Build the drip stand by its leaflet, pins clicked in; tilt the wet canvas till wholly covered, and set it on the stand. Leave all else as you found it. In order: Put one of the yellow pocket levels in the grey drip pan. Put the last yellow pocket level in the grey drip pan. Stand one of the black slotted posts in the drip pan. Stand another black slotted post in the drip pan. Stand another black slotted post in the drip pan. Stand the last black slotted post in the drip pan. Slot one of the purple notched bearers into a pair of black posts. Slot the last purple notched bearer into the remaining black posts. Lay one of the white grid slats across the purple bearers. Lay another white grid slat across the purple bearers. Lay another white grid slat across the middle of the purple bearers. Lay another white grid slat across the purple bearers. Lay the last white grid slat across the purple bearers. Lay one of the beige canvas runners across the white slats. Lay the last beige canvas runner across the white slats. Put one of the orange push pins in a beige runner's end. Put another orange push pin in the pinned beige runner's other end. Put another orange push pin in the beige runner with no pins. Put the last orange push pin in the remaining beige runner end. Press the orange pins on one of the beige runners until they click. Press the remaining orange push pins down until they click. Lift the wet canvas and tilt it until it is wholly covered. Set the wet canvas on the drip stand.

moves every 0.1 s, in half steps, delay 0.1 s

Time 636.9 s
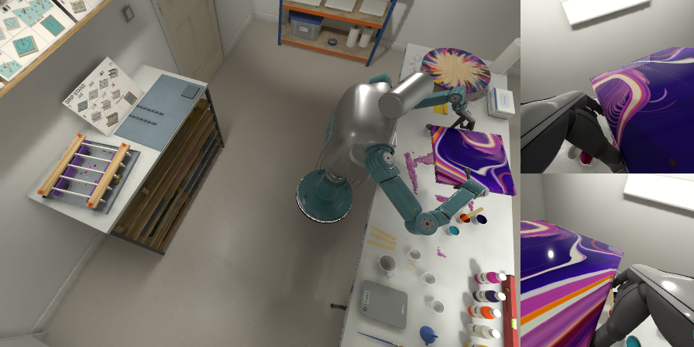C563 R754792372511591540597499476063t515493623i515598626m506543574e662758320 L775791459492591458402501521071t515517620i516404626m506457574e707794515

Ri504501500
Ri504500500 Li504502501
Ri504500501
Ri504499501
hold
Ri504500500
Ri504501500
Li504501500
Ri504500500
hold
Rt502509503i502496501 Lt502493503i502506502
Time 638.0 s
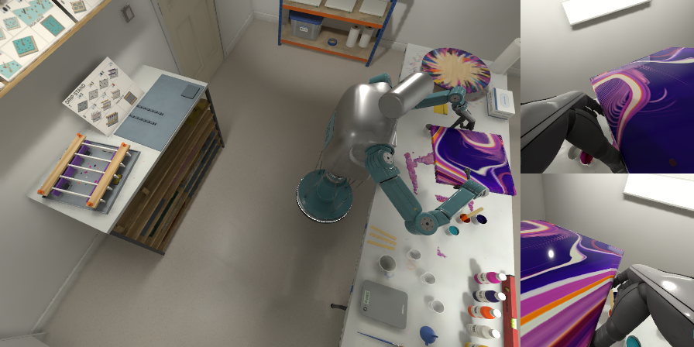C563 R754792372511591540597499476062t515493623i516597626m506543574e662758320 L775791459492591458402501521071t515517620i516404626m506457574e707794515

R503494514500496502500t501511502i500495500 L498496490500504502500t501486504i500506500
R505492513t501509502 L500492490t501483504i500504500
R508492511500498502500 L502490489502504502500t501486503i501502499
R508492509500498502500t503501500i501498500 L504492491502504502500t503490501i502502500
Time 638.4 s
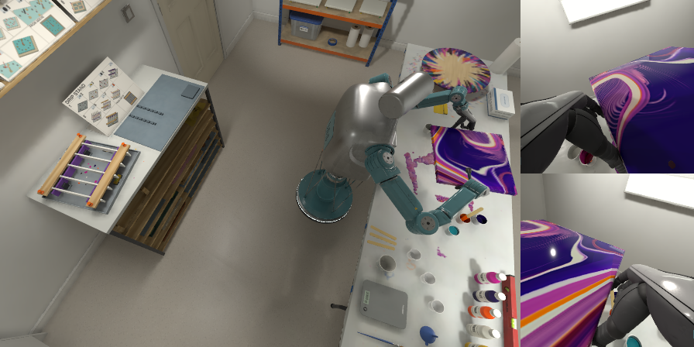C563 R755791372510591541597500476054t512499624i514594625m506543574e664757321 L775791459490591459402500522053t513500625i513407625m506457574e708793514

R504492509t504503501i502497501m500500498 Lt502504500i502504501m500500499
L499496492t502502500i502505501m500500498
Rt503504501i502497501m500500497 Lm500500497
hold
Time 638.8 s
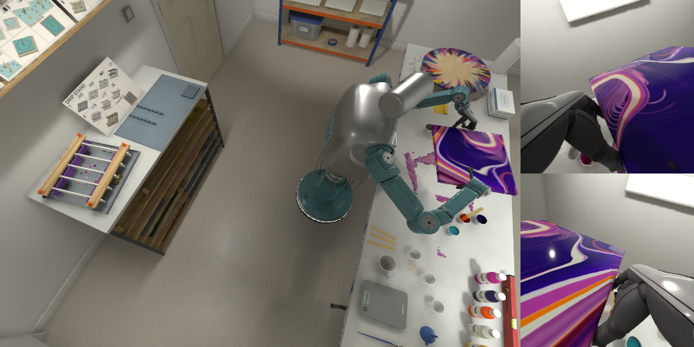C563 R755790372509591541597501477054t512499624i513594625m506543572e664757321 L776790459490591459402499522053t513501625i512409625m506457573e709792514

hold
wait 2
B496499504
B485496514
B471491528
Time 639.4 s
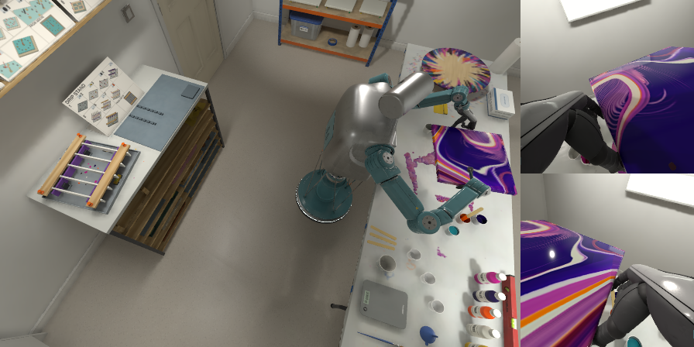C563 R755791374508591541598502478053t511500624i513594625m506543571e664757322 L774791461490591459402498520052t513500625i512410625m506457571e705792515

B459487542
B450484551
B446483554
B447483553
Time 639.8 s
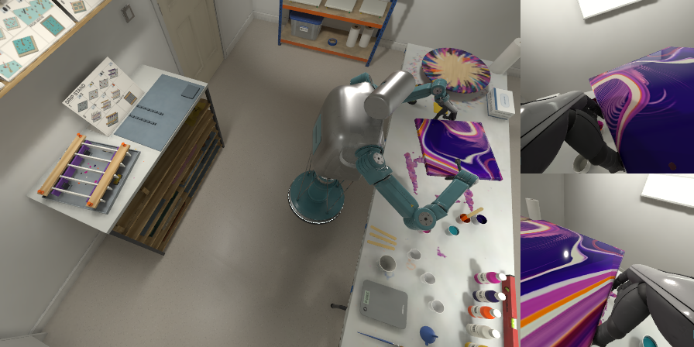C563 R742790391502591542600501493053t512500624i513594625m506543571e660757326 L748790480496591458400499506052t513500625i512410625m506457571e673792523

B453485548
B462488538
B475492525
B490497511
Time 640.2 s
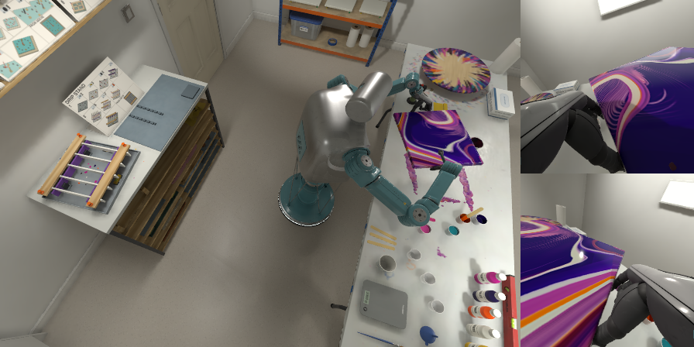C563 R729790403497591542600501504053t511500624i513593625m506543571e657757329 L725790492502591458400499494052t513500625i512410625m506457571e646792526

B497500508
B495500516
B489499529
B483498541
